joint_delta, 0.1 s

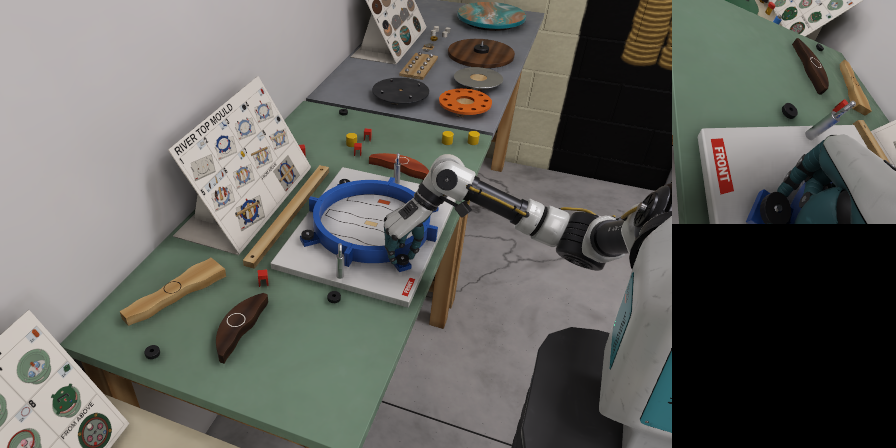R joints 17 42 94 68 -80 -41, 480 -383 49, 0 0 -100, 70 71 0, 15, tips 15 26 125, 15 67 126, 7 45 70, -10 42 61, -21 41 56. Torso joints 371. Base. Camera 203 648 970, 31 -72 -61, -92 -39 -1

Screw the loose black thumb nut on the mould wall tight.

R500500501500500501503t496498500i505502500m500500499r500500500l500500500 B500500500
